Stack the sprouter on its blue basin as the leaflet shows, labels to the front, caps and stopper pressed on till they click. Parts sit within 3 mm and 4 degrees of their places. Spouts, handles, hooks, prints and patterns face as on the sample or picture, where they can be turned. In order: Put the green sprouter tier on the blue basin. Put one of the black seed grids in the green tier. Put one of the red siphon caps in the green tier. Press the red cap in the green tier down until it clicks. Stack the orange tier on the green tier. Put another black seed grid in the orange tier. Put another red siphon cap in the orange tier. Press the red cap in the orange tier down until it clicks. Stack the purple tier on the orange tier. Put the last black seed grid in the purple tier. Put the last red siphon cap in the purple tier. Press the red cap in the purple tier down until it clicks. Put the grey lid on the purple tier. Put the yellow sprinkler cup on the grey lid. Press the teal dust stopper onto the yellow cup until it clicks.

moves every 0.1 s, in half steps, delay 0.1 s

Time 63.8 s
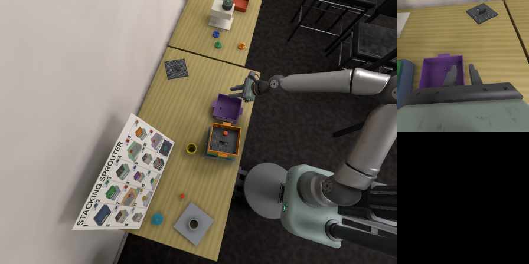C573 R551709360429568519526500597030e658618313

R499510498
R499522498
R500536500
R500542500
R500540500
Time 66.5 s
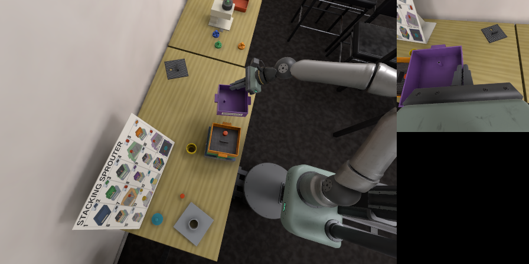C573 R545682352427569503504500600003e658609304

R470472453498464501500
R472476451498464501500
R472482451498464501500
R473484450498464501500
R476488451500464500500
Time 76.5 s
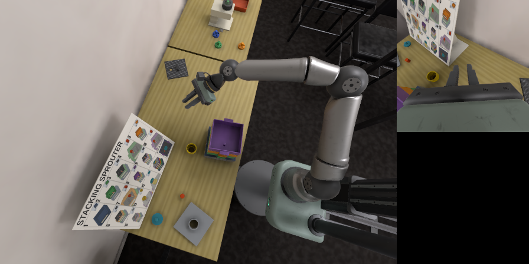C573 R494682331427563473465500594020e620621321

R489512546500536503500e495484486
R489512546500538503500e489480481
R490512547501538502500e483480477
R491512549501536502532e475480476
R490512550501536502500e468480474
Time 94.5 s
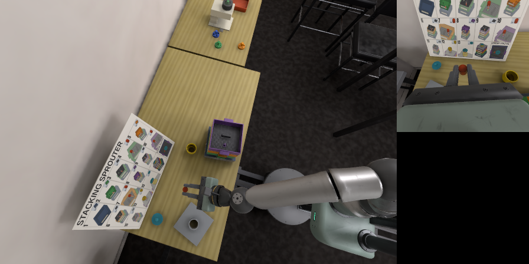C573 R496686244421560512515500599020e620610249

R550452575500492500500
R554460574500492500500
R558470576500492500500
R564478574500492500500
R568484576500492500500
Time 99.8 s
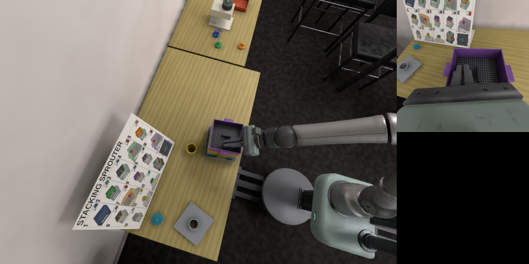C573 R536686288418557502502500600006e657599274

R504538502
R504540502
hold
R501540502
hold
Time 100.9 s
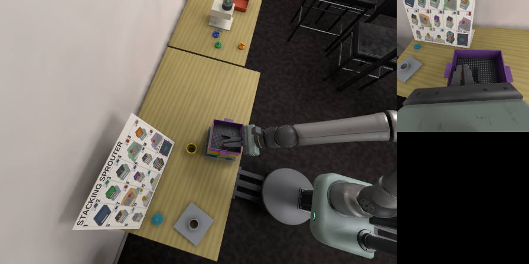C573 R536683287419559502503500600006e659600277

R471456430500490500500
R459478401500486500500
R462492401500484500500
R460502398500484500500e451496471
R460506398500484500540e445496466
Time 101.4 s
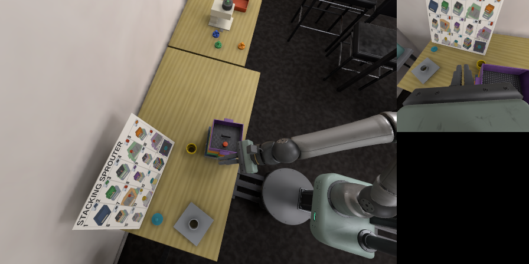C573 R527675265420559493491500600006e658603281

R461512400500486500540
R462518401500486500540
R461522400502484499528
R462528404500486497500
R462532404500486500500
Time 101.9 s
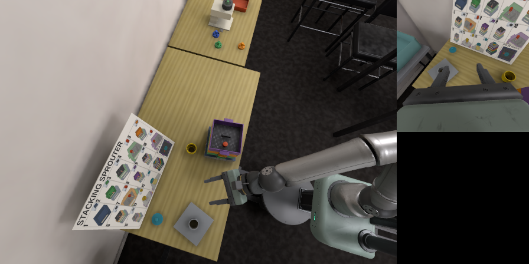C573 R516680238422560481477500597066e642603271

R464536404500486500500
R466544410500486500500
R468554416500488500500
R473562423500488500500e446512393
R478568439500492500500e450522405
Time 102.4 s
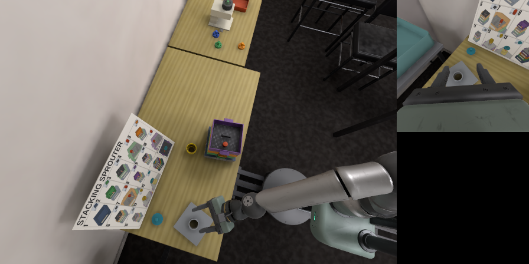C573 R507692212426560471464500593066e625607252

R484578465500496500500e455528422
R491582482e458532436
R496568495e469528458
R500548500
R501526502
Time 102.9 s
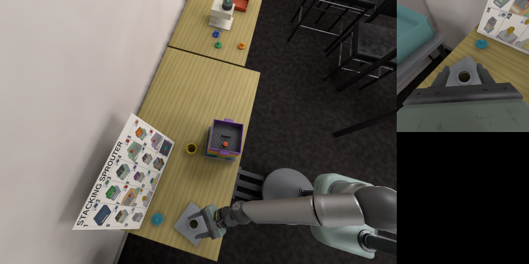C573 R504712205427560469461500592066e613614233

R500512500
R500504500500498500500
hold
hold
hold
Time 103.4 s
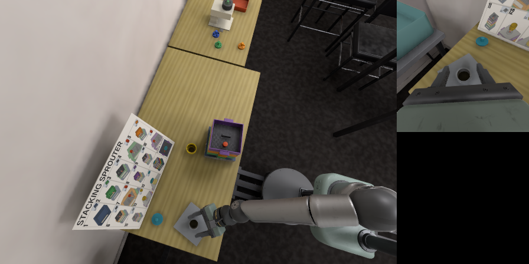C573 R504714205427560468460500592066e611616232

R500508500
R500518500
R502530499
R502536499
R500534500
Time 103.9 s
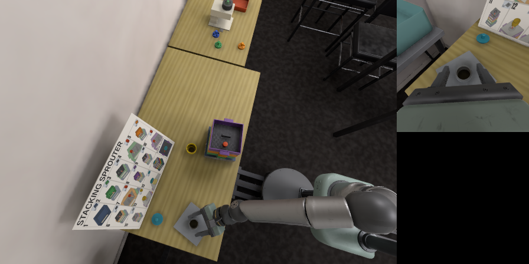C573 R504719205427560468461500592066e610618230

R498526501
R501518502
R500508500
hold
R500500500
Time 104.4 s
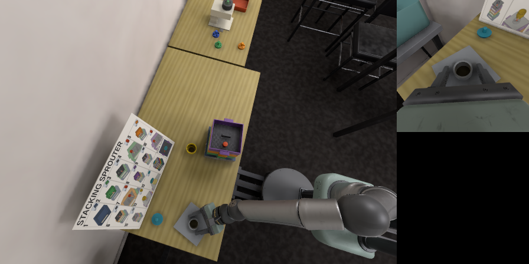C573 R504724205427560468461500592066e607621228

R500500500500500500460
R500500500500500500460
R500500500500500500460
R500500500500500500490
R500500500500500500490
R500500500500500500490
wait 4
R500484500
R500464500
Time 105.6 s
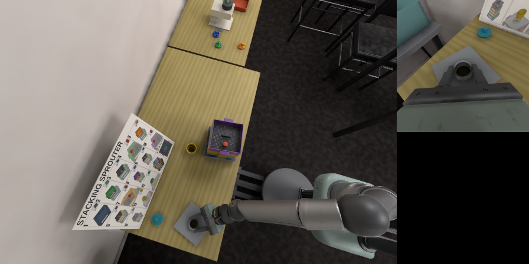C573 R504724205427560468461500592045e607621228

R500436500
R500414500
R502398503500502500500
R504396509500504500500
R509400526500508500500
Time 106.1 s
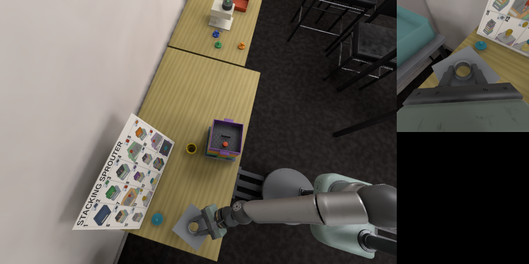C573 R504705205426560469461500592045e616612235

R514406547500514500500
R522416563500522500500
R527426577500526500500
R530440582500528500500
R532450594500532500500
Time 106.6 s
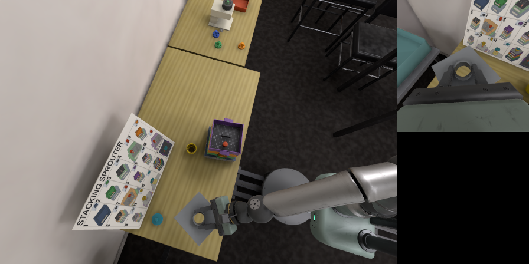C573 R509681219422560482477500597045e631603252

R534458597500534500500
R536464600500534500500
R537472602500536500500
R537478604500536500500
R539482603500536500500
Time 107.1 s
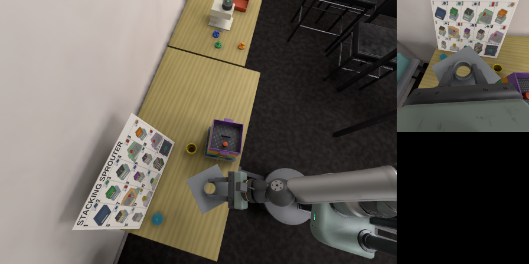C573 R519670247421560507509500600045e646594247

R539488608500538500500
R541494606500538500500
R541500606500536500500
R543506605500536500500
R541514599502536499500
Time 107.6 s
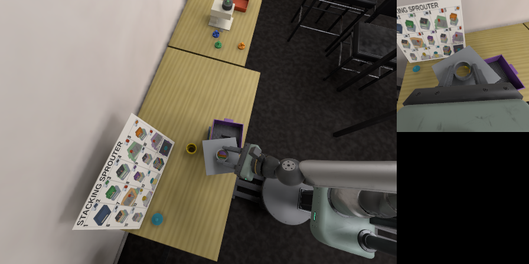C573 R530667276428560534543501590045e652591245

R534526587502530499500
R526536565500522500500
R514534537500514500500
R505524511
R500512500
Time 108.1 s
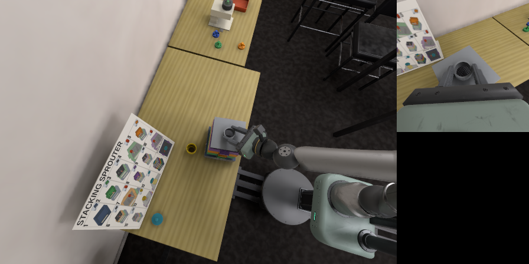C573 R538674297438560551564501577045e650592247

R500506500
hold
hold
hold
R500504500
R502510499
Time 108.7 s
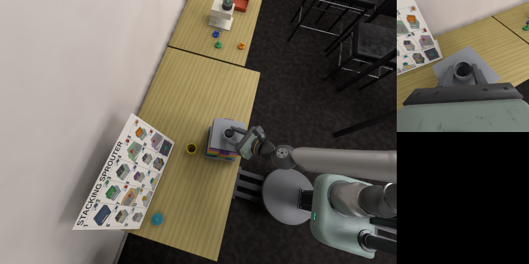C573 R538676297439560551564500577045e649593248

R502516499
R500518500
R500514500
R500508500
hold
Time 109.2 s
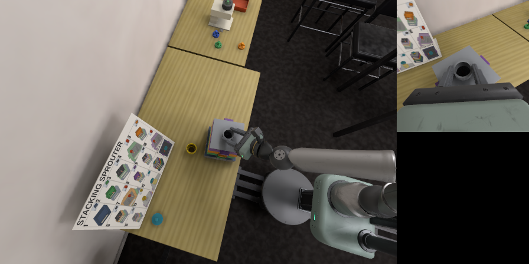C573 R538679297439560551564500577045e647594248

hold
hold
hold
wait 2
R500500500500500500515
hold
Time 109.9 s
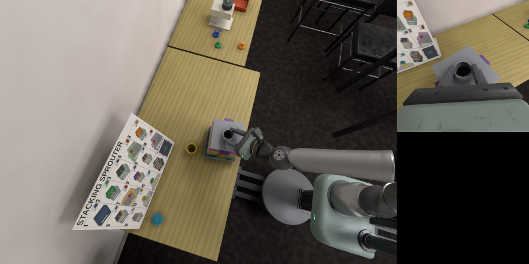C573 R538680297439560551564500577045e647594248

hold
hold
R500496500
R499486498
R494472499500504500500
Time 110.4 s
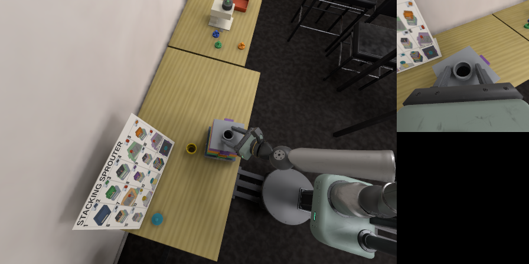C573 R538680297439560551564500577060e647594248

R483460497500510500500
R466460498500516500500
R448470496499526498500
R436482495498532497512
R434492491499534498500
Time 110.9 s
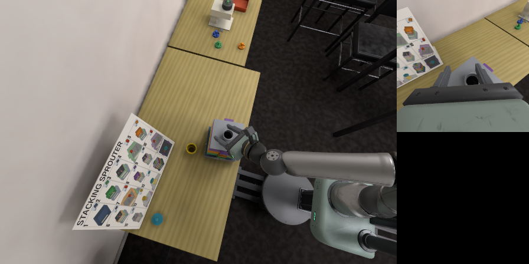C573 R529670296448561559575500566060e643595248

R437498492499534498500
R436508490499534498500
R436520490497534500500
R434534491498534501500
R442552493500530500500
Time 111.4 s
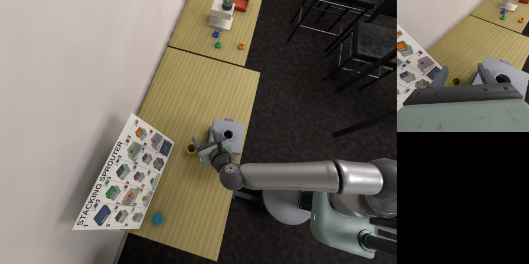C573 R511673293471564571593500538072e619611249

R452574493500524500500
R466586495500518500500
R480594497500510500500
R493592500
R498584501
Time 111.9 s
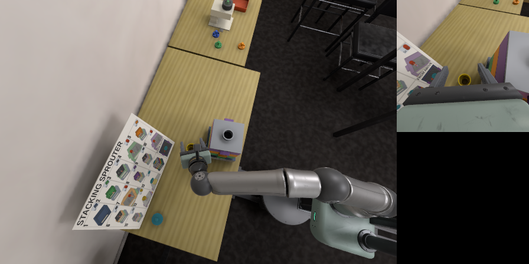C573 R502695292485564575598500520072e599635246

R499570498
R499550498
R500528500
R501512502
R500504500
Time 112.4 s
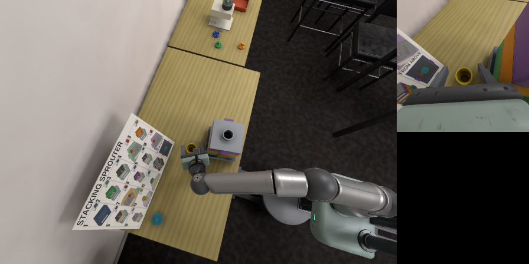C573 R502710292484564575598500521072e596641246

hold
hold
hold
R500510500
R500520500
R500534500e492514493
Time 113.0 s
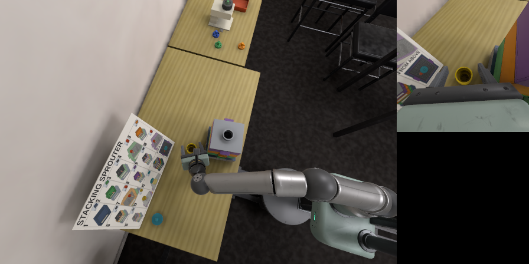C573 R502712292484564575598500521072e596641246

R500542500
R500542500
R501532502
R500520500
R499508498
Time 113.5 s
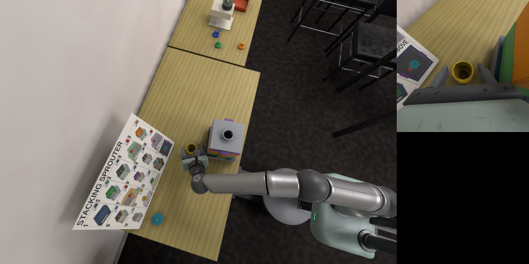C573 R502721292484564575598500521072e594646245

R500502500
R500500500500500500460
R500500500500500500460
R500500500500500500460
R500500500500500500490
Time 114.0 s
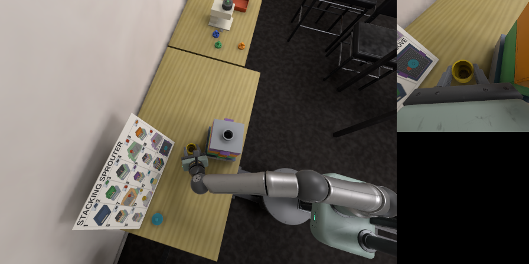C573 R501722292484564575598500521049e593647245

R500500500500500500490
R500500500500500500490
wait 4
R500484500
R500464500
R500434500
R500410500
R501394502
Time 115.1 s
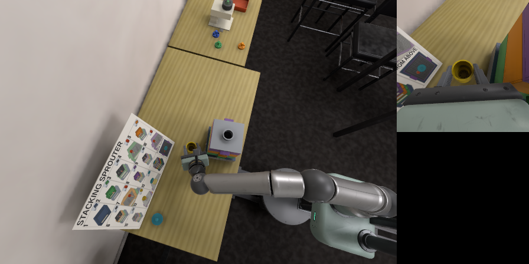C573 R501711292484564575598500521049e595643245

R501392502
R503390500
R504390499500498500500
R514392502500494500500
R526396505500488500500
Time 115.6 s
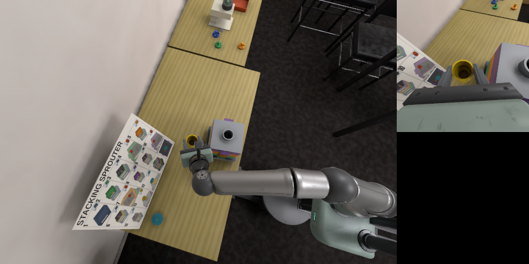C573 R502681292483564575597500522049e601631246

R544406510500480500500
R560420511500472500500
R572446514500466500500
R578470512500462500500
R581494512499462498500
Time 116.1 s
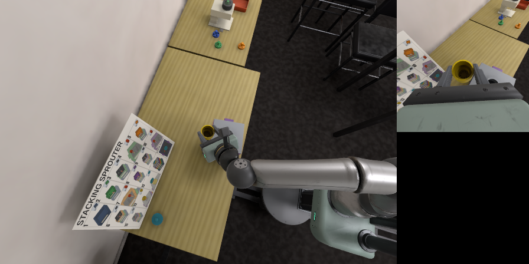C573 R518660295465564569589500546049e624607249

R582512510499464498500
R573530511499466498500
R560538508499472498500
R535534504499484498500
R513524501
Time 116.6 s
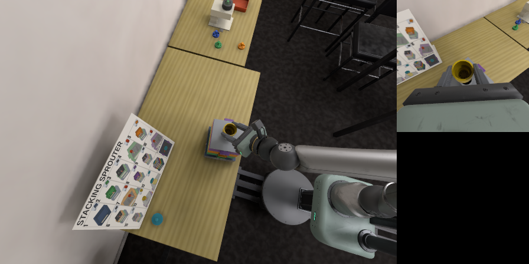C573 R537665297446564555571500571048e649593248

R500514500
R500506500500500500500
R500502500
hold
hold
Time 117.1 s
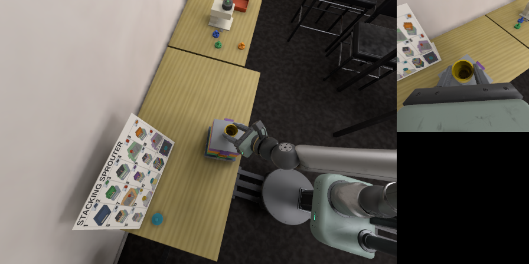C573 R538668297446564554570500571049e650592248

hold
R500504500
R500510500
R500516500
R500518500498500501500
R500520500
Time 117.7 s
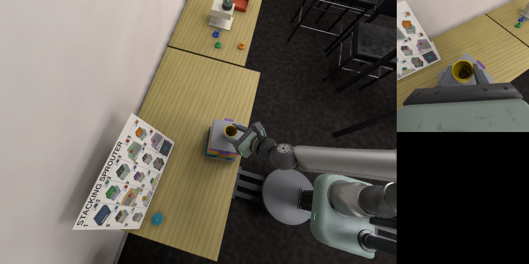C573 R538671297446564554570500571049e649593248

R500520500
R500518500
R500514500
R500510500
R500506500
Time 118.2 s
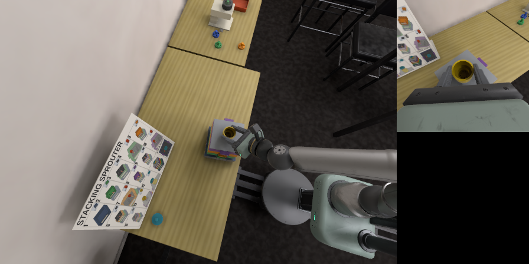C573 R538675297445565553570501571049e647594249

hold
R500502500
hold
hold
R500502500500500500516
hold
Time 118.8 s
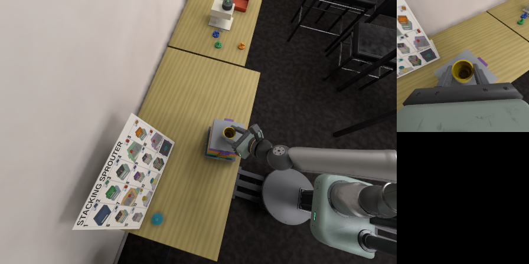C573 R538676297445564554570500571049e647594249

hold
hold
R500494500
R500484500
R499468498
R492450493500498500500
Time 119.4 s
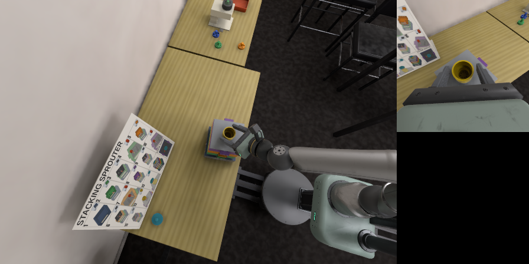C573 R538675297445564553570500571065e647593248

R477446472500494500500
R453458446501488502500
R434478424501482502500
R427494417501480502500
R427502417501480502500
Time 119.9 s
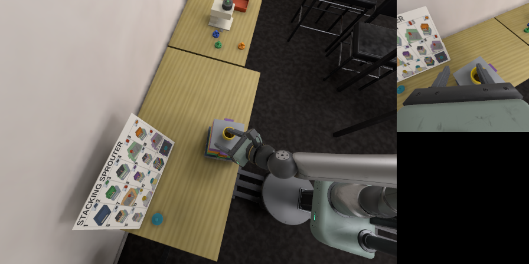C573 R528663286440564549564501577065e647593247

R427510414501480502500
R428514416501480502470
R427518417501480502500
R430522418501482502500
R430524418501482502500
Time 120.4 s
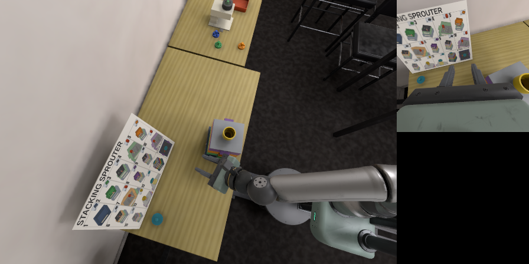C573 R508666263432563537548500588035e633600247

R430526418500480503500
R431532419500480503500
R432534421501480502500
R434538420501482502500
R435542421501482502500
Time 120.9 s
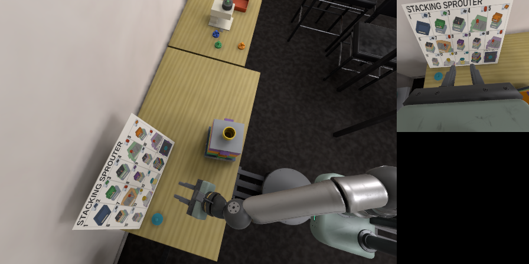C573 R488674240425562525531500595035e617612244

R436546423500482503500
R438552429500482503500
R441560429500484503500
R445568436500486503500
R454578444500486500500
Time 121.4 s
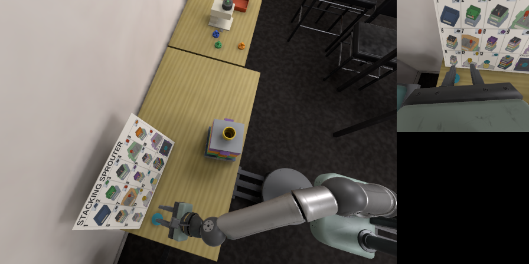C573 R471688220421561512516500599035e601630238

R466584460500490500500
R481588477
R494574492500498503500
R499552498
R501532502
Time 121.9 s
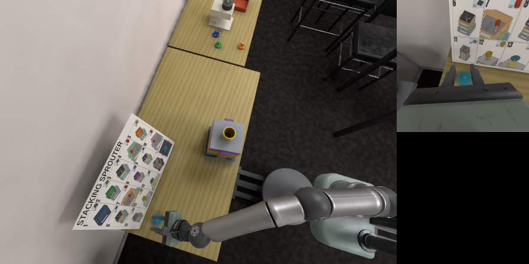C573 R463710210420560507508500600035e592647232

R500516500
R500504500
hold
hold
R500514500
R500528500
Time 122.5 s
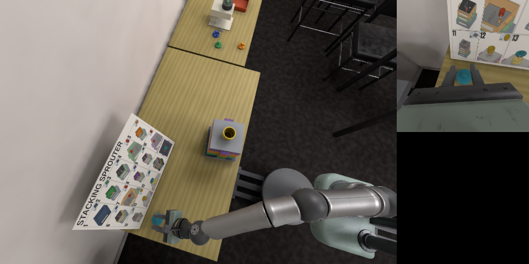C573 R463715210420560506508500600035e591649231

R500540500
R500542500e494518485
R500530500
R500514500
hold
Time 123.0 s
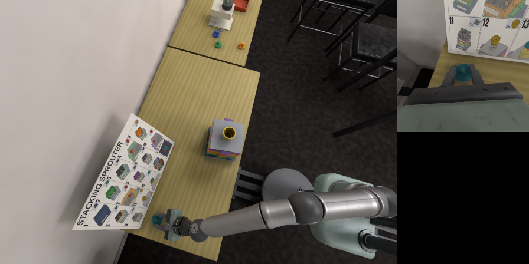C573 R463724210420560506508500600035e590653229

hold
R500500500500500500466
R500500500
hold
hold
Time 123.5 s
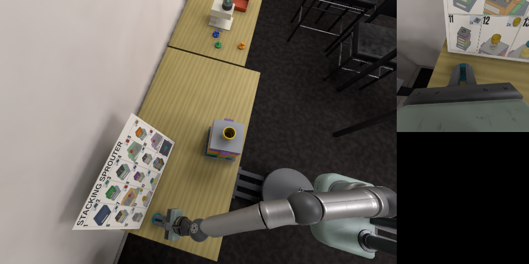C573 R463725210420560506508500600013e590653229

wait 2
R500492500
R501478502
R511456512500504500500
R523436525500508500500
R535426541502512499500
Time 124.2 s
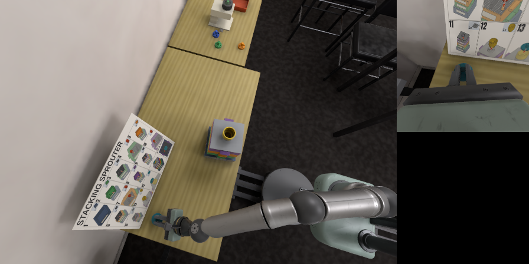C573 R464720211420560507509500600012e591649230

R546430556500516497500
R552434564499518498500
R556436566500518500500
R557440567500520500500
R559442566500520500500
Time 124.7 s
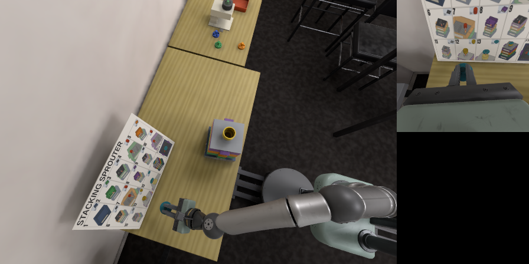C573 R476700226422560518523500597012e602627234

R558444569500520500500
R559446571502520499500
R561448569500520497500
R561450569499522498500
R562450571500522500500
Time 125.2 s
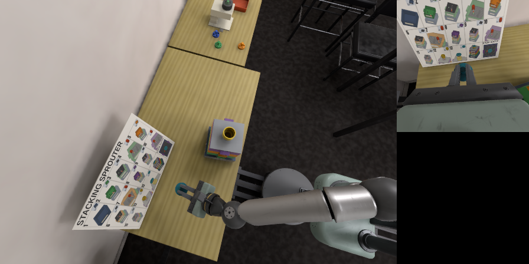C573 R493685245427560533541500591012e617611238

R561452572500520500500
R561454572500520500500
R563456573500522500500
R565456571502522499500
R566458573502522499500
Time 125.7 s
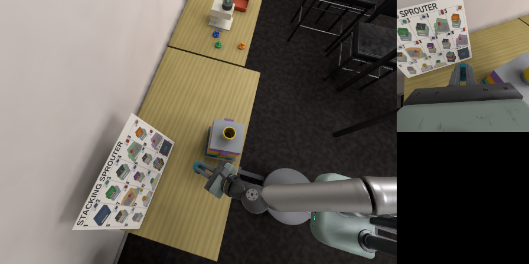C573 R510672265435560547559501581012e631600241

R566462576500522500500
R566464576500522500500
R568468576500524500500
R567476575500524500500
R556496563499518498500
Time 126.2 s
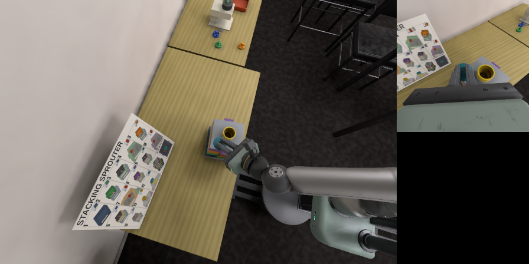C573 R529661286446560560575501567012e645593242

R542512546499514498500
R522520523
R506518508
R501512502
R500506500
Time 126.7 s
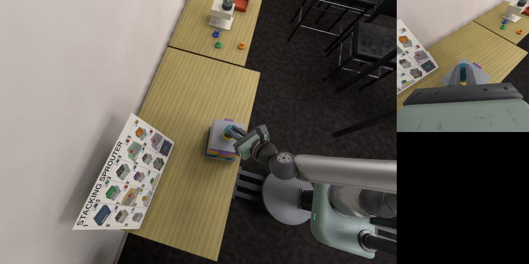C573 R539663297453560565581500558012e648592243

hold
hold
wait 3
R497500500
hold
hold
